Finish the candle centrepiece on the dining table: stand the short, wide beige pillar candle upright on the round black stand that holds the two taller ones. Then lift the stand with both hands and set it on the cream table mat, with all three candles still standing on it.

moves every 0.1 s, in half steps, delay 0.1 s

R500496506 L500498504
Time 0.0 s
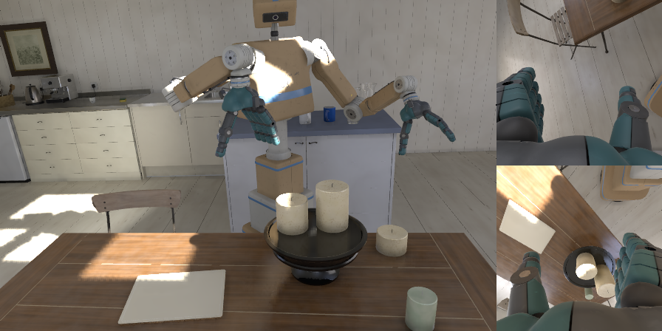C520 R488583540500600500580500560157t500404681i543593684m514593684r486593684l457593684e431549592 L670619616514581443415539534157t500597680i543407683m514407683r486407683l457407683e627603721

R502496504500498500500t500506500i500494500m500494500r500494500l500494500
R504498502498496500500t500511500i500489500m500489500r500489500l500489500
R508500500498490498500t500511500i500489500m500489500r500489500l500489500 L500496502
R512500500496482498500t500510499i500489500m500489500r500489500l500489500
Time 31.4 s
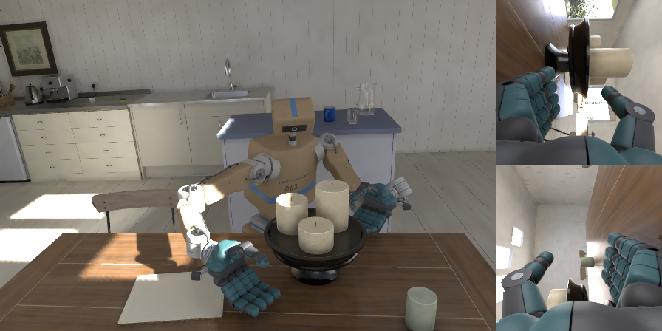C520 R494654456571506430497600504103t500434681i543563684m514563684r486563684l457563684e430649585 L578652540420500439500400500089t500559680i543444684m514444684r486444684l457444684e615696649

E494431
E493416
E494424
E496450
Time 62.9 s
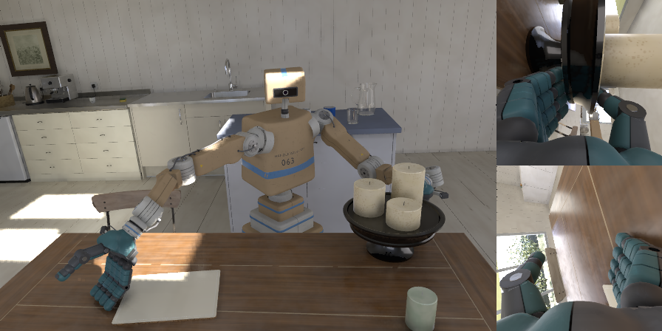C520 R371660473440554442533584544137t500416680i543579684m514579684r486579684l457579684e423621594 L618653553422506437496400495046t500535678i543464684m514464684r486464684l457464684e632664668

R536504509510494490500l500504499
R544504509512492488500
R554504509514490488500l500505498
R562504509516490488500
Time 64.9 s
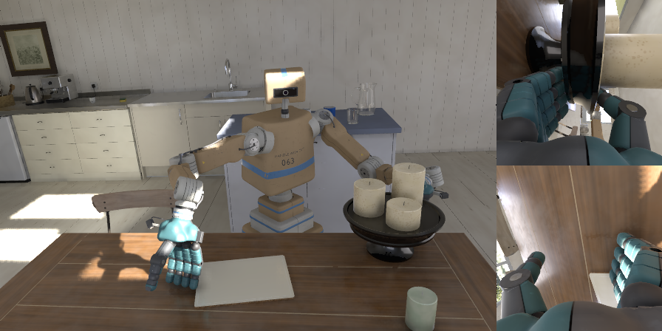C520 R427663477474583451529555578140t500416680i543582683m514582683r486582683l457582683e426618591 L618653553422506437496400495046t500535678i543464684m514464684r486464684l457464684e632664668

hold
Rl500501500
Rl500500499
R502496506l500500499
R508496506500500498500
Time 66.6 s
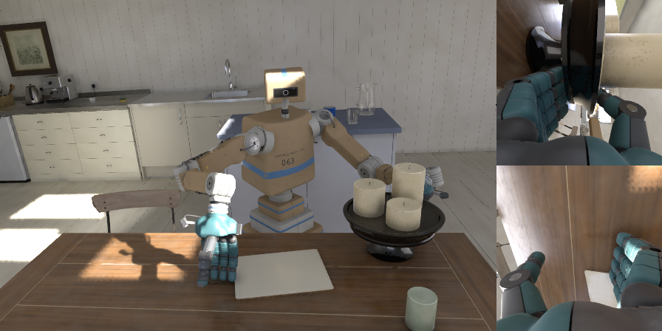C520 R459664482485585450516552584140t500416680i543581684m514581684r486581684l457581684e431625587 L618653553422506437496400495046t500535678i543464684m514464684r486464684l457464684e632664668

R562496513500490498500
R562494513500490498500
R562496515500490500500
R560496515498492500500
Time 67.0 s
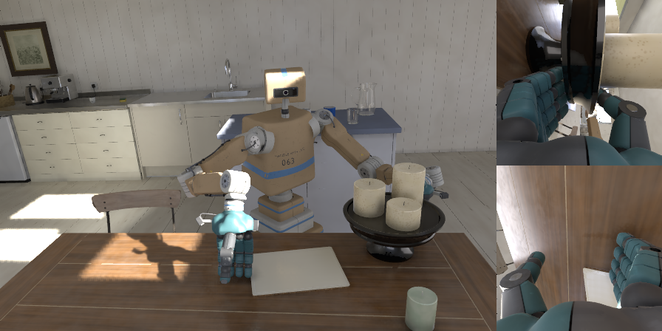C520 R473664484489585449509552585140t500416680i543581684m514581684r486581684l457581684e436631584 L618653553422506437496400495046t500535678i543464684m514464684r486464684l457464684e632664668

R558496513498492498500
R556496513498492498500
R550494513500492498500
R546494513500494500500
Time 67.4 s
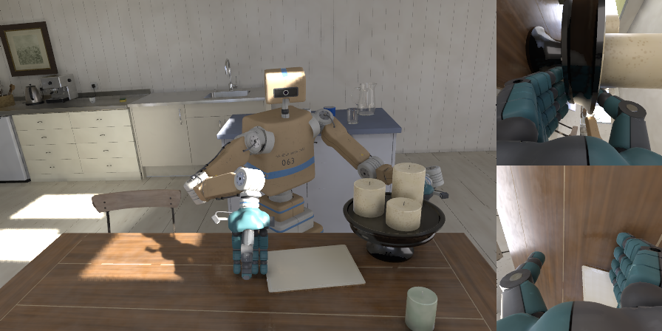C520 R488664487493585448502553585140t500416680i543581684m514581684r486581684l457581684e443638581 L618653553422506437496400495046t500535678i543464684m514464684r486464684l457464684e632665668

R536494511500496500500l500500499
R528496507498496498500
R518496506
R510496506500498500500
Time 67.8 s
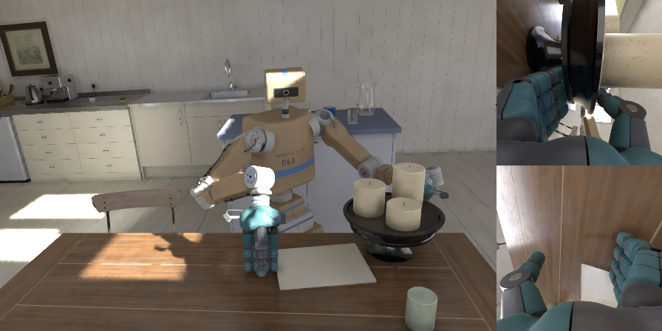C520 R495664488495585447500553585140t500416680i543581684m514581684r486581684l457581684e447641580 L618653553422506438496400495046t500535678i543464684m514464684r486464684l457464684e632665668

hold
hold
R500496502
hold
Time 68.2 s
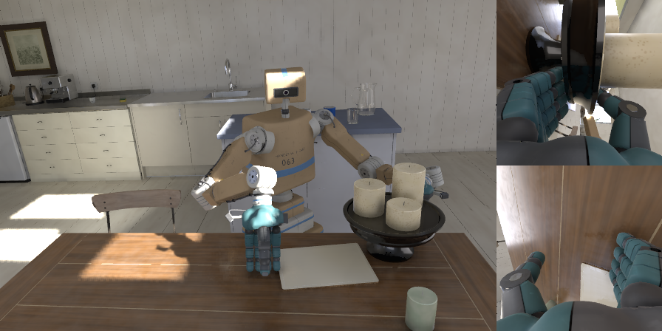C520 R496664488495585447499553585140t500416680i543581684m514581684r486581684l457581684e448642579 L618653553422506437496400495046t500535678i543464684m514464684r486464684l457464684e632665668

Rt500503500i500497500m500497500r500497500l500497500
R500490502t500509500i500492500m500492500r500492500l500492500
R500484502500498498500t500512500i500488500m500488500r500488500l500488500
R508476500502492498500t500512500i500488500m500488500r500488500l500488500
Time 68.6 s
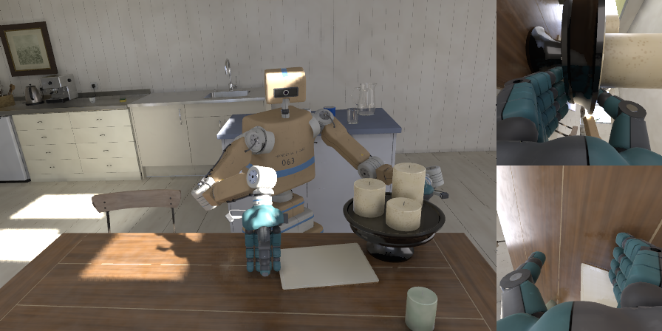C520 R496663488496585447499553585131t500420680i543577684m514577684r486577684l457577684e448641579 L618653553422506437496400495046t500535678i543464684m514464684r486464684l457464684e632665668

R520472496504486496500t500512500i500488500m500488500r500488500l500488500
R534476495506478494500t500512500i500488500m500488500r500488500l500488500
R544484495506470492500t500512500i500488500m500488500r500488500l500488500
R548490497504468490500t500512500i500489500m500489500r500489500l500489500
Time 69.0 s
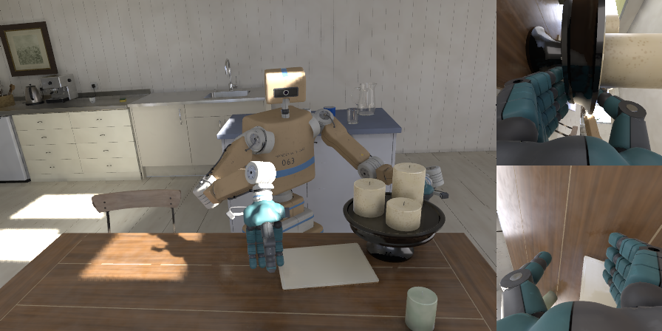C520 R501660487503587450491550586107t500431680i543564684m514564684r486564684l457564684e451639577 L618653553422506437496400495046t500535678i543464684m514464684r486464684l457464684e632665668

R550492499504468488500t500503500i500499500m500499500r500499500l500499500
R554492499502466486500t500513500i500495500m500495500r500495500l500495500
R554492501500466486500t500503500i500497500m500497500r500497500l500497500
R554492501498468484500t500507500
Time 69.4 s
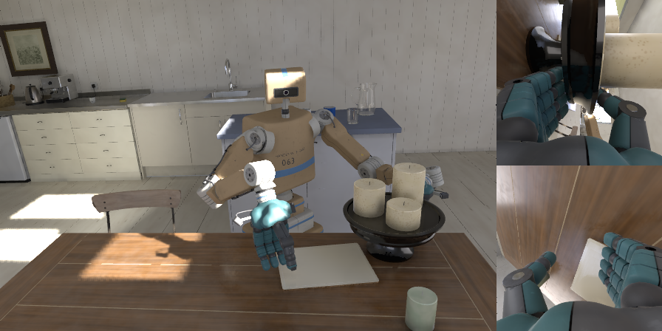C520 R514659486525587457472549583088t500442681i543556684m514556684r486556684l457556684e455639575 L618653553422506437496400495046t500535678i543464684m514464684r486464684l457464684e632665668

R554490501496468484500t500517498i500491499m500491499r500491499l500491499
R554488503494468482500t500500499i500499500m500499500r500499500l500499500
R556486503494468482500t500497500i500501500m500501500r500501500l500501500
R554486501492470482500
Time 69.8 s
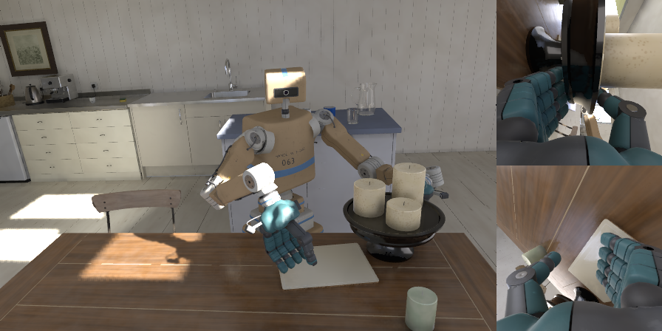C520 R525657485543582463460554574073t500451680i543550683m514550683r486550683l457550683e457639574 L618653553422506437496400495046t500535678i543464684m514464684r486464684l457464684e632665668

R556486501490472480500
R552484501490474478500t500498500
R552482501488474476500t500499500
R552480499486476476500
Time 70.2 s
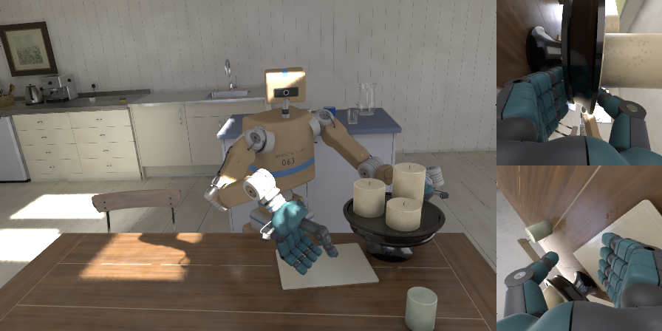C520 R539655485564571470453566558083t500444680i543553684m514553684r486553684l457553684e462641573 L618653553422506437496400495046t500535678i543464684m514464684r486464684l457464684e632665668

R550480497484478476500
R548478495482480476500
R544480493482482474500
R542480491480486472500
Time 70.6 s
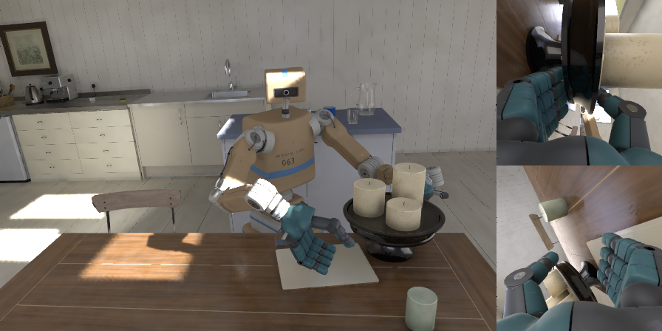C520 R549651484578557474456579544083t500444680i543553684m514553684r486553684l457553684e465643572 L618653553422506437496400495046t500535678i543464684m514464684r486464684l457464684e632665668

R540482489477488472500
R536486487478492474500
R536488485478494472500
R534496483476498472500
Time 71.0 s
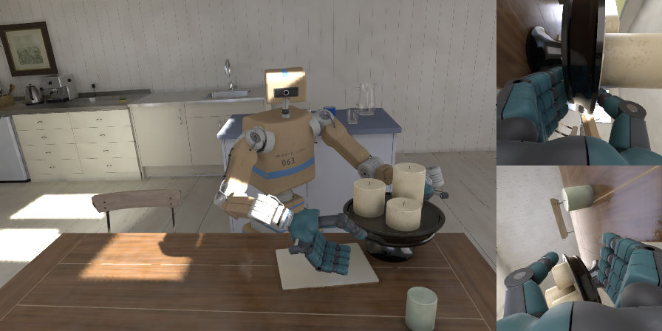C520 R558648481590536475470592526083t500444680i543553684m514553684r486553684l457553684e470646572 L618653553422506437496400495046t500535678i543464684m514464684r486464684l457464684e632665668

R534502487476498474500
R542512505478494476500
R550518527480486478500
R551516551486478484500
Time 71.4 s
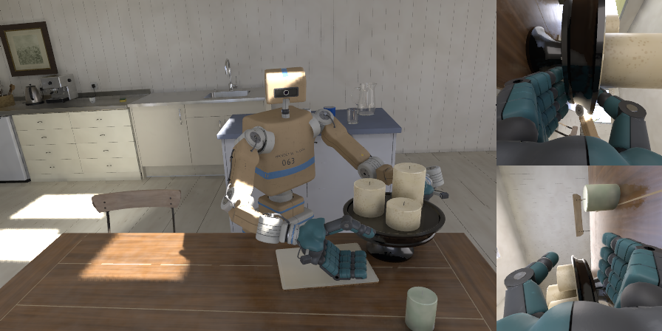C520 R568650479596511476490599506083t500444680i543553684m514553684r486553684l457553684e479653574 L618653553422506437496400495046t500535678i543464684m514464684r486464684l457464684e632665668

R547508567492474490500
R539502569496474496500
R529502561498476498500
R521500552498478498500
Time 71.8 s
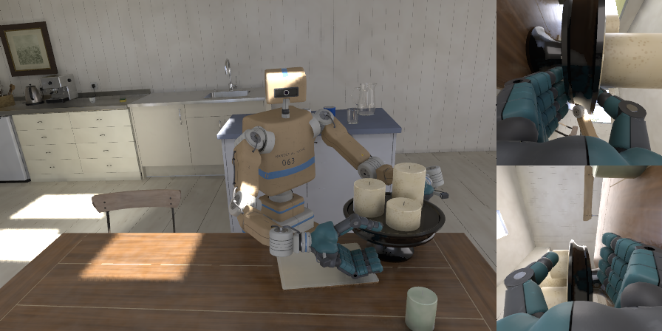C520 R578652492600504494496600500083t500444680i543553684m514553684r486553684l457553684e483656575 L618653553422506438496400495046t500535678i543464684m514464684r486464684l457464684e632665668

R515500546500482500500
R511498536500486500500 Lt500479495
R506498526500490500500
R504496518500494500500
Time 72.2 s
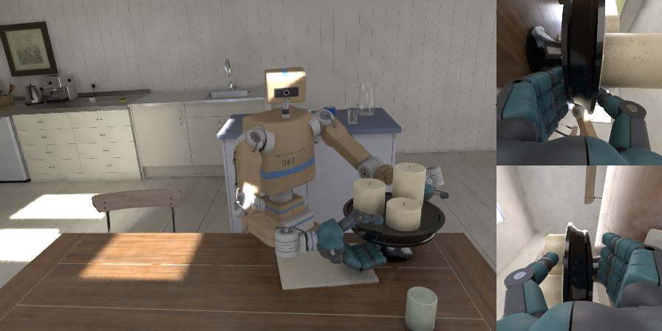C520 R581653500600503506497600499083t500444680i543553684m514553684r486553684l457553684e486656575 L618653553422506437496400495046t500535678i543464684m514464684r486464684l457464684e632665668

R502496512498496502500
hold
R500494506500500500500
hold
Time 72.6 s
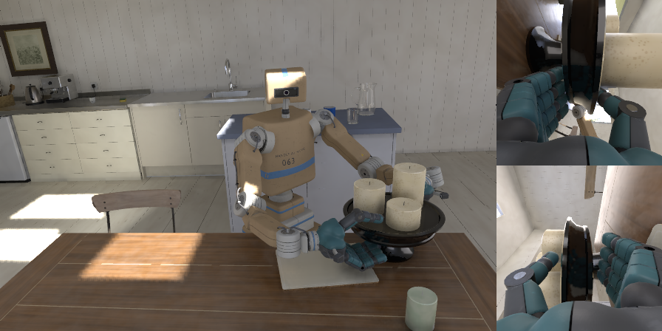C520 R582653501600503508497600498083t500444680i543553684m514553684r486553684l457553684e486656574 L618653553422506438497400495046t500536678i543464684m514464684r486464684l457464684e632665668

hold
Rt500503500i500497500m500497500r500497500l500497500
Rt500505500i500495500m500495500r500495500l500495500
hold
Rt500505500i500495500m500495500r500495500l500495500
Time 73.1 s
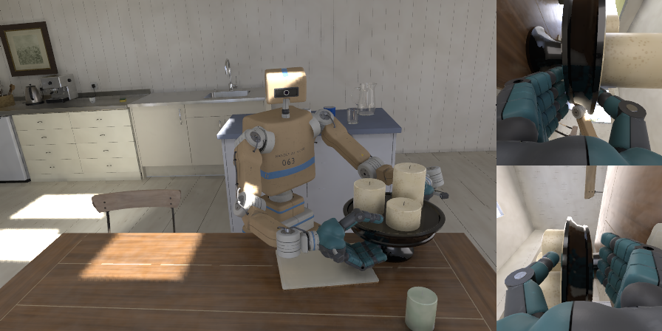C520 R582653502600503508497600499077t500447680i543549684m514549684r486549684l457549684e486656575 L618653553422506438497400495046t500536678i543464684m514464684r486464684l457464684e632665668

Rt500505500i500495500m500495500r500495500l500495500
Rt500505500i500495500m500495500r500495500l500495500
Rt500505500i500495500m500495500r500495500l500495500
Rt500505500i500495500m500495500r500495500l500495500
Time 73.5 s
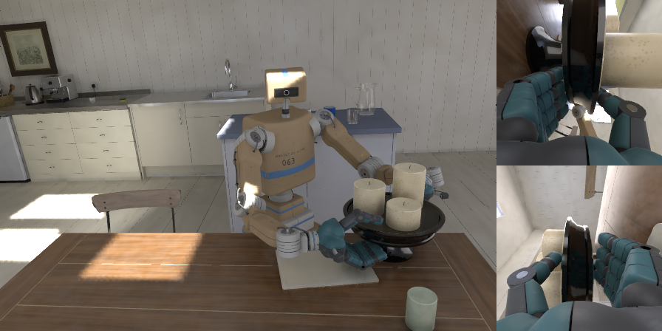C520 R582653502600503508497600499067t500451680i543544684m514544684r486544684l457544684e486656575 L618653553422506438497400495046t500536678i543464684m514464684r486464684l457464684e632665668

Rt500505500i500495500m500495500r500495500l500495500
Rt500505500i500495500m500495500r500495500l500495500
Rt500505500i500495500m500495500r500495500l500495500
Rt500505500i500495500m500495500r500495500l500495500
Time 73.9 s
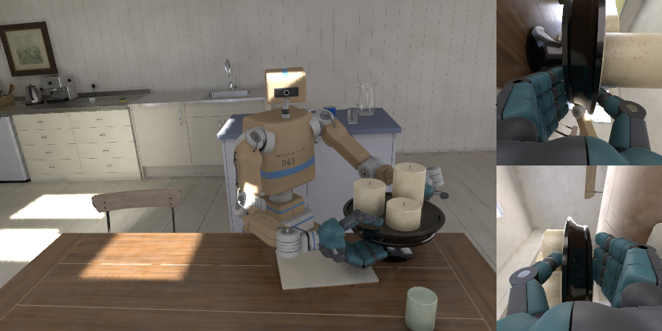C520 R582653502600503508497600499057t500456680i543539684m514539684r486539684l457539684e486656575 L618653553422506438497400495046t500536678i543464684m514464684r486464684l457464684e632665668

Rt500505500i500495500m500499500r500495500l500495500
Rt500505500i500494500m500501500r500500499l500499500
Rt500505500r500501500
Rt500505500i500494500
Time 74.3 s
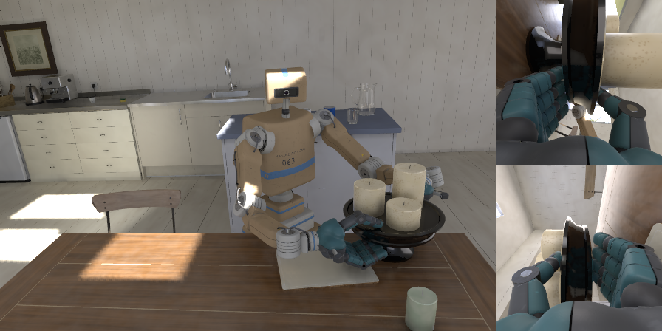C520 R582654501600503508497600499050t500461681i543537684m514537684r486537684l457537684e486656575 L618653553422506438497400495046t500536678i543464684m514464684r486464684l457464684e632665668

Rt500505500i500494500
Rt500501500
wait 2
Rt500501499i500499499m500499499r500499499l500499499
Rt500511497i500494499m500495499r500495499l500495499
Rt500522494i500490498m500490498r500490498l500490498
Rt500529490i500486497m500486497r500486497l500486497
Rt500527491i500487497
R498496504
hold
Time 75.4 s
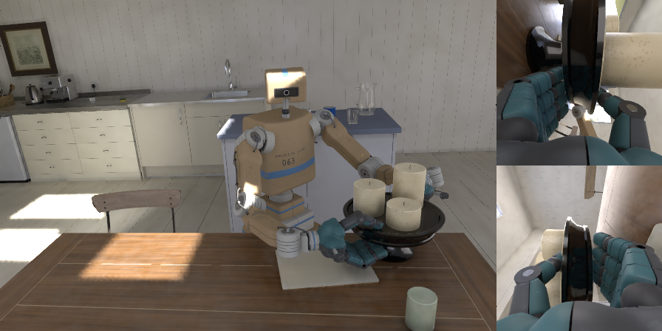C520 R582653502600504508496600498046t500465680i543536684m514536684r486536684l457536684e486656574 L618653553422506438497400495046t500536678i543464684m514464684r486464684l457464684e632665668

hold
R498494504 L498494504
R498492504 L498492504
R498488504 L498488504
R498482504 L498482504
R498476504 L498474504
R496468506 L498466504
